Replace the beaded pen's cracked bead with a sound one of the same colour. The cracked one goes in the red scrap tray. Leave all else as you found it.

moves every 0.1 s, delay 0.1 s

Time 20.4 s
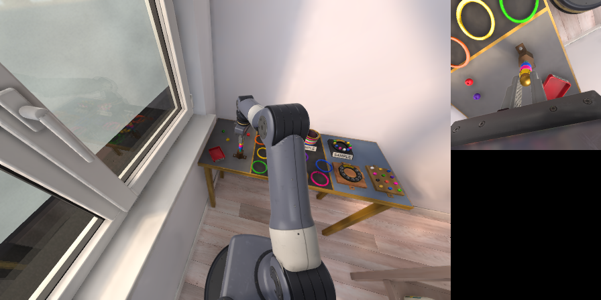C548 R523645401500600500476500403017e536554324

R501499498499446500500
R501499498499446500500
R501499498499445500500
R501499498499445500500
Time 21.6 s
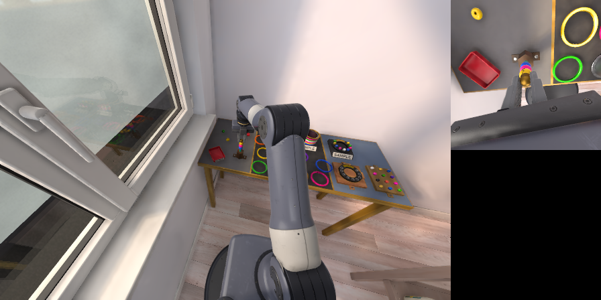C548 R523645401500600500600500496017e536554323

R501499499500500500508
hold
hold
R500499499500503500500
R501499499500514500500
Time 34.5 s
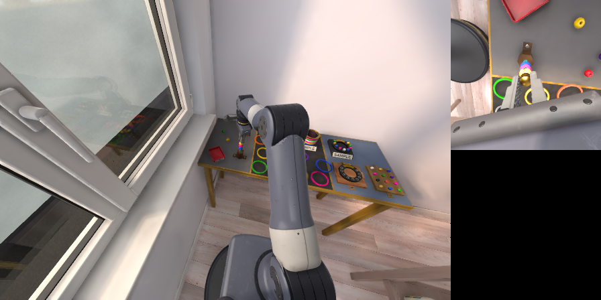C548 R523645401500600500471500596018e536554324

R501499499499445501500
R501498499500445500500
R500499499500446500500
R500499499500445500500
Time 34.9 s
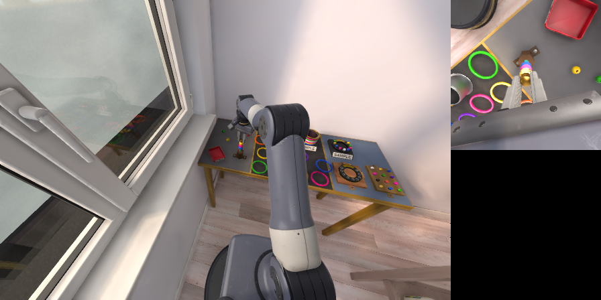C548 R523645401500600500405500532018e536554323

R501499499499446501500
R501498499499445501500
R501499499500446500500
R501499498500446500500
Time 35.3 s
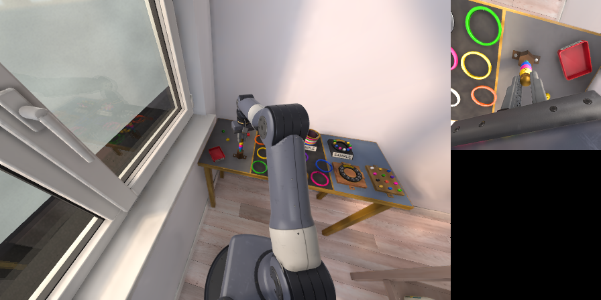C548 R523645401500600500407500462018e536554324

R500498498500445501500
R500498499500445501500
R501499499500446500500
R501499499500445500500
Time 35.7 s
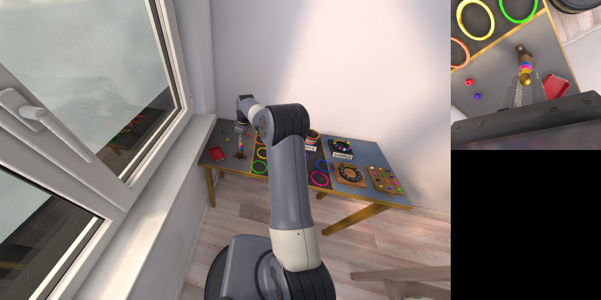C548 R523644401500600500465500406018e536554323

R501499499500445500500
R501499499500446500500
R500499499499446501500
R500498499499445501500
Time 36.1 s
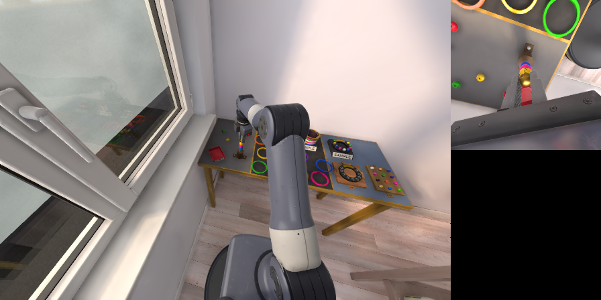C548 R523644401500600500555500416018e536554324

R501499499500446500500
R501499498500448500500
R501499498500454501500
R501498499500465501500
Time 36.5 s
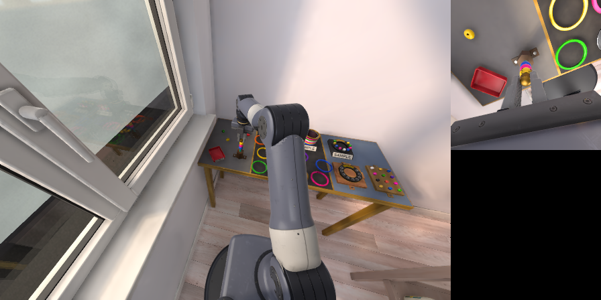C548 R523644401500600500598500479018e536554323

R501497499500481500500
R500495499
R500494499
R501495499
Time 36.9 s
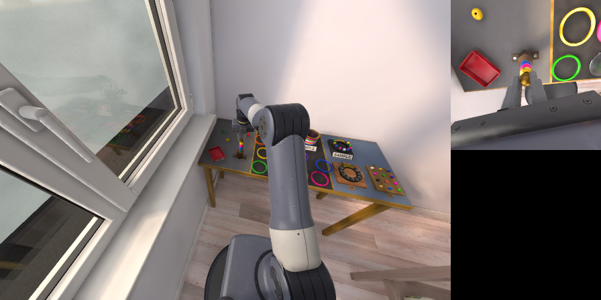C548 R523643401500600500600500495018e536554323

R501497499
hold
hold
R502497501
R505495504
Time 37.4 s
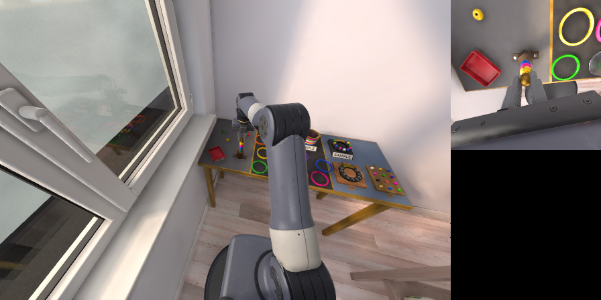C548 R523642401500600500600500495018e536554323

R510496511500502500500
R515501518500503500500
R519515522500504500500
R519528522501505500500
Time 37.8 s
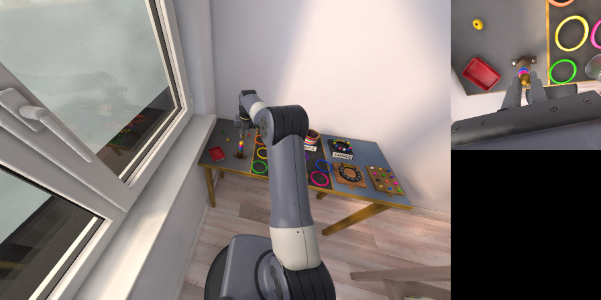C548 R527642406500600500600500493018e537558327

R517538520501505500500
R514542518501505500500
R513545516501505500500
R512542514501504500500
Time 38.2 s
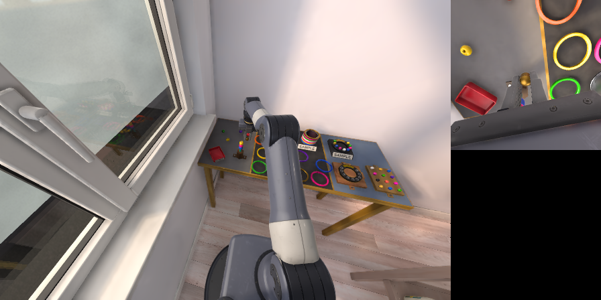C548 R535660417500600500599500484017e541576338

R509536510500503500500
R505527505500502500500
R503517501
R501509499
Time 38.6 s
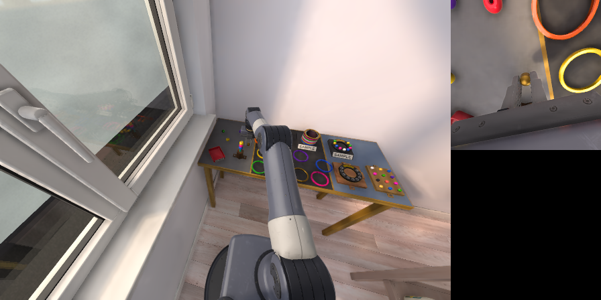C548 R538675421500600500598500480017e542586342

R500503499
R500500499
hold
hold
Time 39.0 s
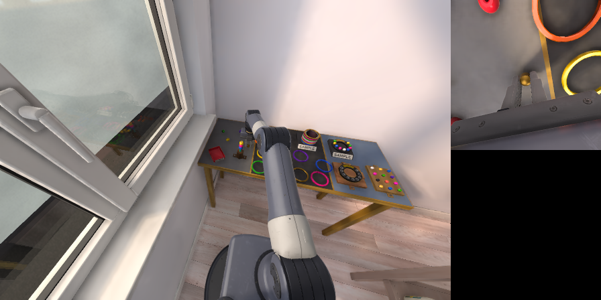C548 R538676421500600500598500480017e542587342

R501499499
R501501499
R501503499
R501503499
R501502499
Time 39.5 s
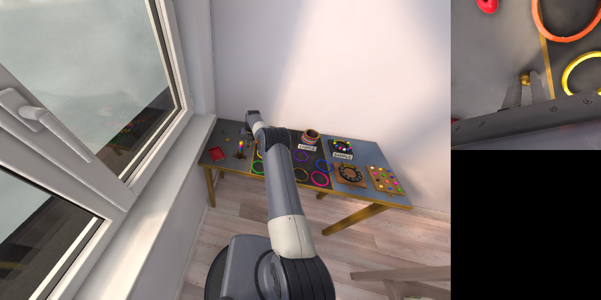C548 R538677421500600500598500480017e542587342

R500502499
R500502499
R500499499
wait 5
R501499499500500500514
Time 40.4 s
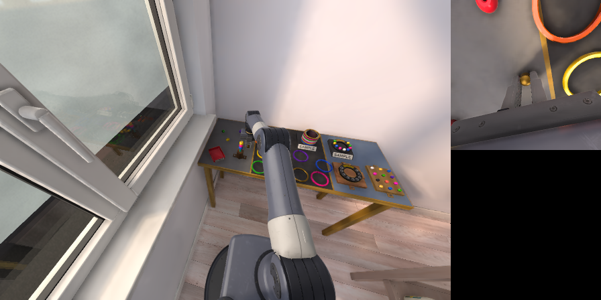C548 R538678421500600500598500480017e542588342

hold
hold
hold
R500499499
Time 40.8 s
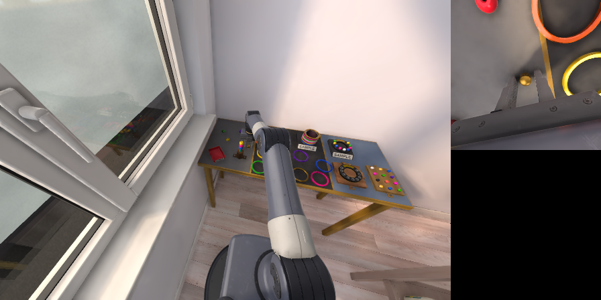C548 R538678421500600500598500480031e542588342

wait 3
R501495499
R500490498501500501500
R499481496503500500500
R497473495505499499503
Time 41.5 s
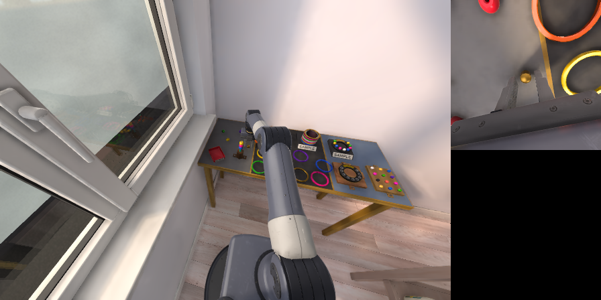C548 R538674420500600502598500480031e542583341

R493464492509498499500
R491458488512497498500
R490454485514497498500
R488455485515497498500
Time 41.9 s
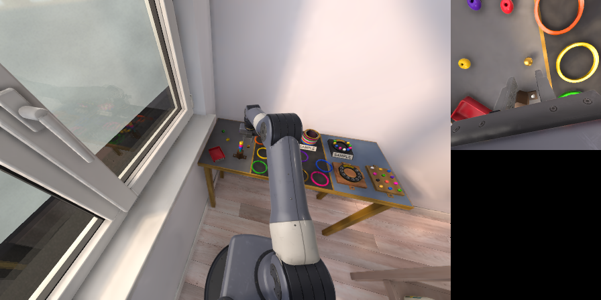C548 R534657416502598519599501484034e540561329

R487459483516497498500
R485464481515497498500
R484473478514497498500
R483483478512497498500
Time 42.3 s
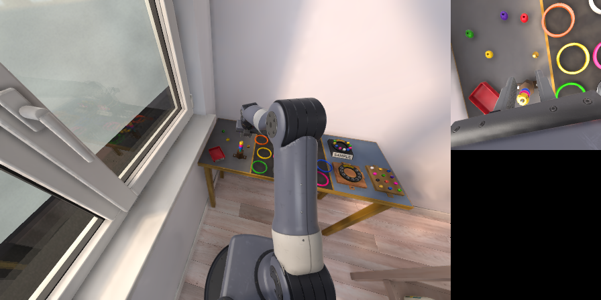C548 R527641408504591541599501489034e537543313

R487492482509498499500
R492497488505499499500
R496499493
R500499498501500500500
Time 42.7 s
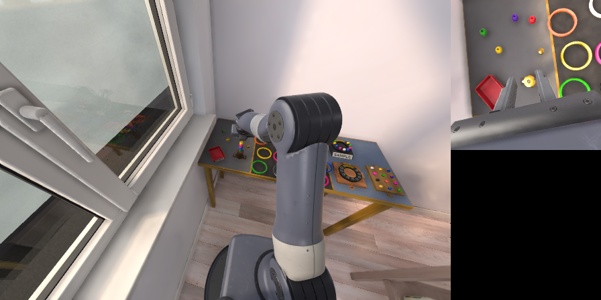C548 R523639402504587549600500491034e535539306

hold
R501499499
R501500499500500500497
R501504500
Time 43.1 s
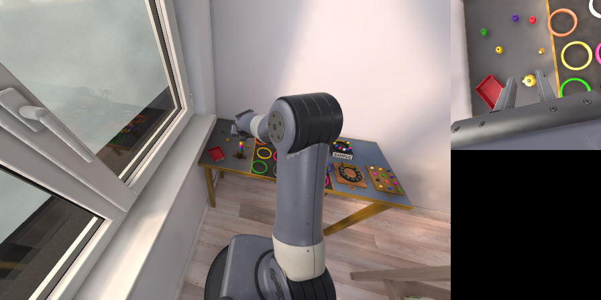C548 R523639402504586550600500491034e535539306

R502510500
R502516500499500500500
R502520500
R501516500
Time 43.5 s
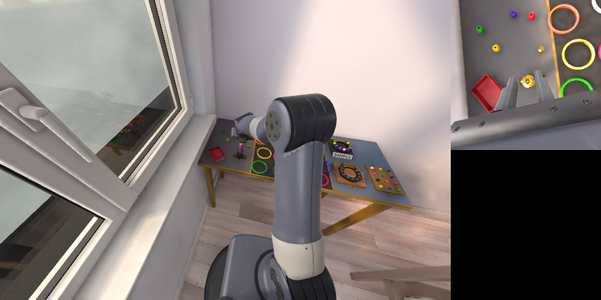C548 R523646403504587549600500491031e535542310

R501510499
R501504499
hold
hold
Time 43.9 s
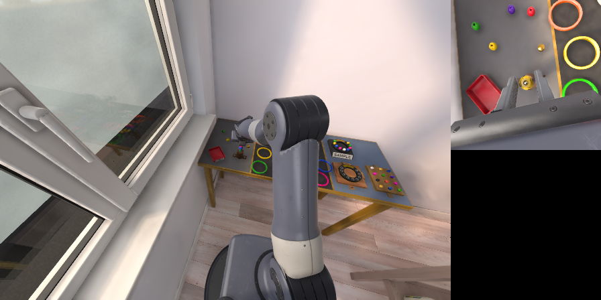C548 R524649403504587549600500491031e535543311

R500499499500500500489
hold
hold
R501499499
hold
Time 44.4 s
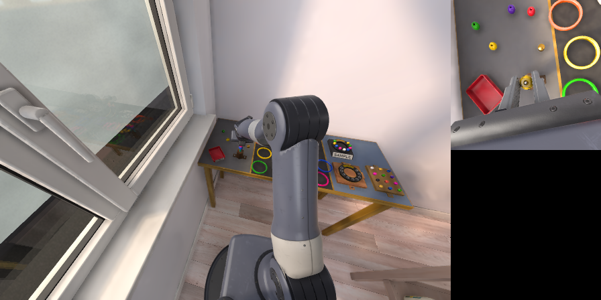C548 R524649403504587549600500491023e535543311

hold
R501496499
R501492499
R501487499
R500482500
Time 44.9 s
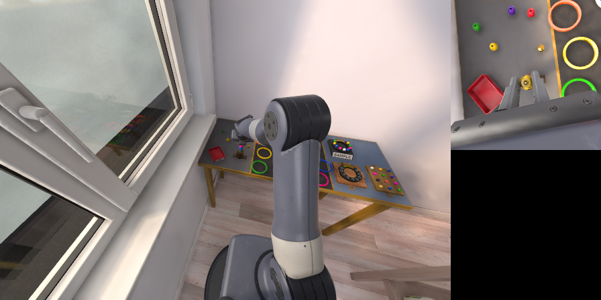C548 R524646403504587549600500491023e535542310

R499479500
R496479499
R487483500500498500500
R476489501500497500500
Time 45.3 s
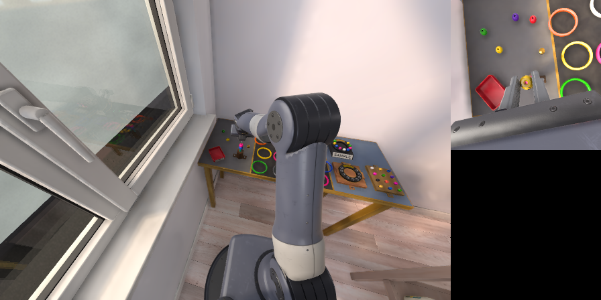C548 R522638403504587549600500491023e535539307

R467501501500495500500
R462512501501494500500
R461524502501493500500
R465532501500493500500
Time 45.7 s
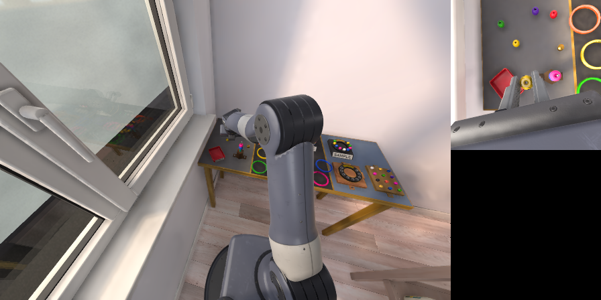C548 R505643404500587550600500501023e528543310

R468536501500493501500
R470537501500493501500
R476533500500495500500
R482528500500496500500
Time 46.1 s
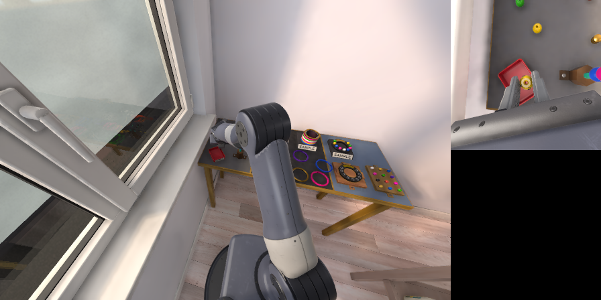C548 R493657405496587549600500509023e522550316

R490518499
R496509499501499501500
R499503499
hold
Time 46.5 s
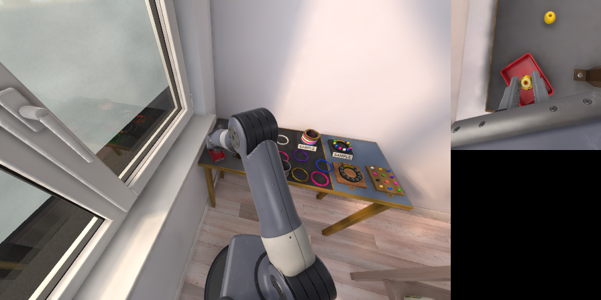C548 R488665405494587549599500512023e518556319

hold
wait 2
R501503497
R500508495
R499515494
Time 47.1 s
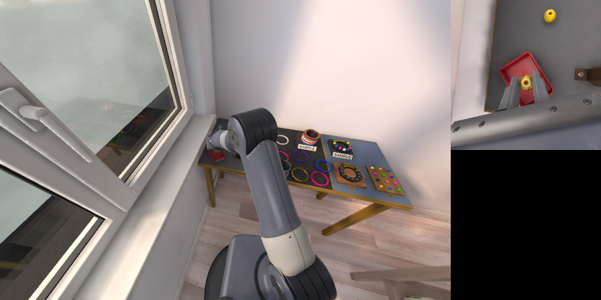C548 R488667404494587550599500512023e517556320

R500520495
R500519496
R501514498
R501508499
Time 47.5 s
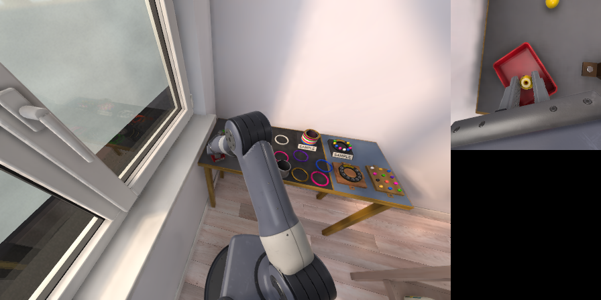C548 R488675402494587549599500512023e516561323

R501504500500500500508
hold
hold
hold
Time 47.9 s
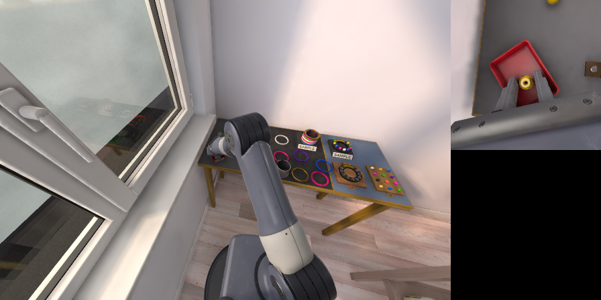C548 R488676403494587549599500512031e515561323

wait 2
R501495499
R501490499
R502484502
R504479508500501500500
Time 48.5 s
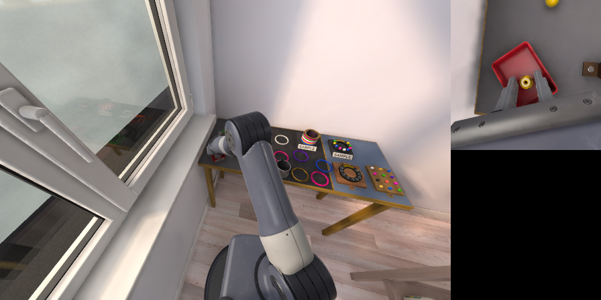C548 R488672403494587549599500512031e516559322

R509479518500502500500
R514481529500503500503
R518486537501505500500
R521490542501505500500
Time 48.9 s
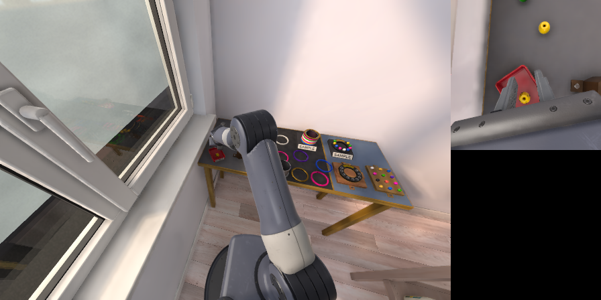C548 R494664415496587550600500507034e520561325

R522496544501505500500
R521501542501505500500
R518507535501505500500
R514510527501504500500
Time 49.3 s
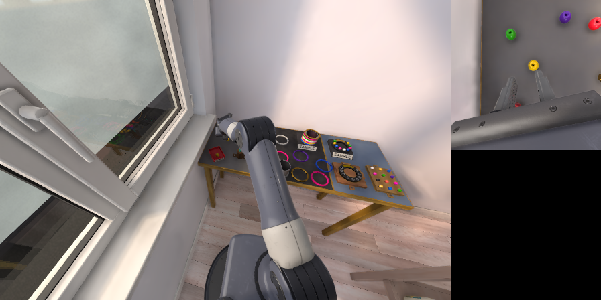C548 R502665434500586550600500499034e524573333

R508508515
R504505507501501500500
hold
hold
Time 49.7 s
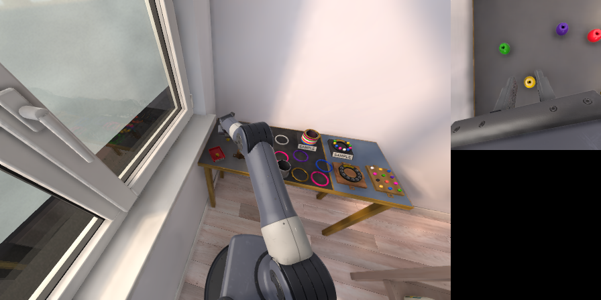C548 R504668438501586551600500497034e524578336

hold
hold
R501503499
R501509499
R501515499
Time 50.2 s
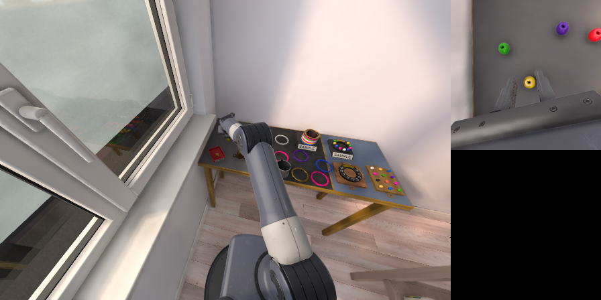C548 R504670438501586551600500497034e524579337

R501517498
R501514498
R501509499
hold
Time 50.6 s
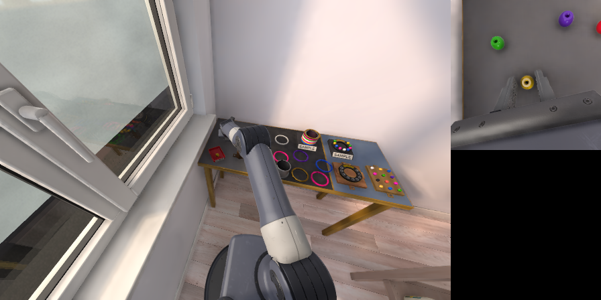C548 R505677438501586551600500497034e524583338

hold
R500498499500500500487
R500499499
hold
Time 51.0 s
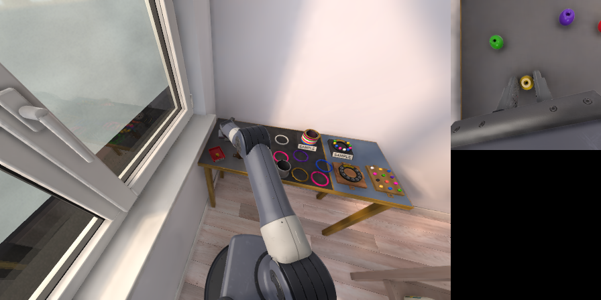C548 R504677438501586551600500497023e524583338

hold
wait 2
R501495499
R501490498
R503481495
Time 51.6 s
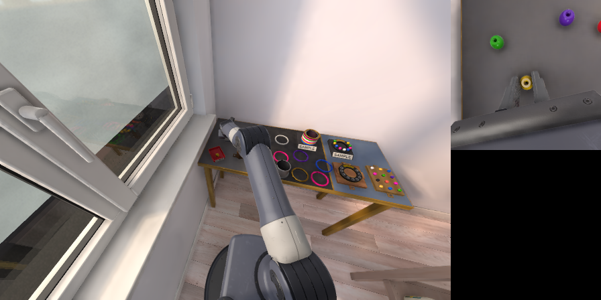C548 R505675438501586551600500497022e524582337

R506474490
R511466483500501500500
R514462477500502500500
R516461474500502500500
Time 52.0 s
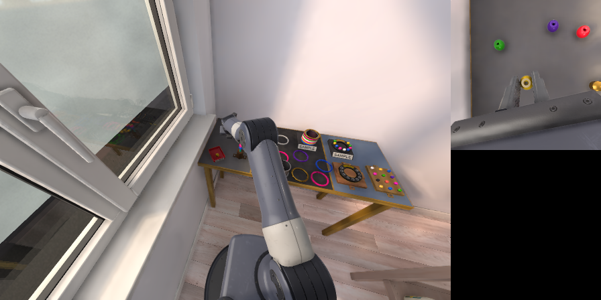C548 R508663432502586551600500496022e526572333

R517462472500502500500
R517461471500502500500
R518462471500502500500
R519468470499502500500
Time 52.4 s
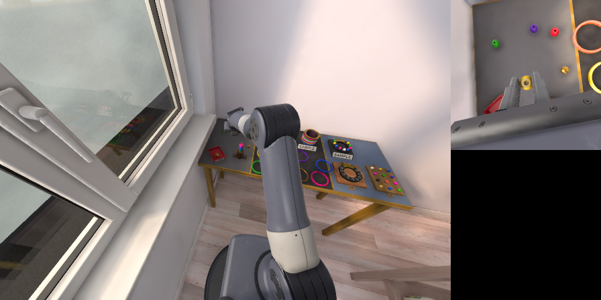C548 R516645419503586552600500493022e531550319

R518476470499502500500
R515488475
R512499482500501500500
R508504489
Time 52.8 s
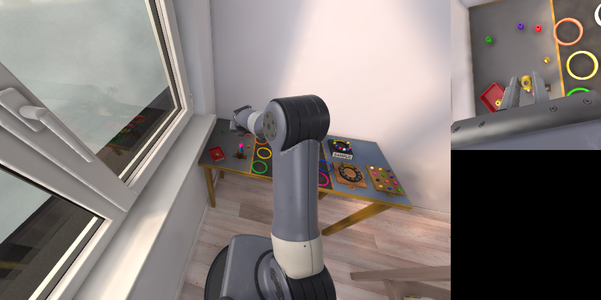C548 R523639409504586551600500491022e535542310

R503504495
R501503498
hold
hold
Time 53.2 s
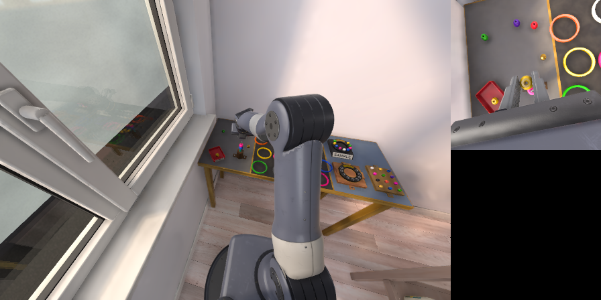C548 R524640408505586551600500491022e535541310

hold
R500500497
R500500494
R501500491
R501501489
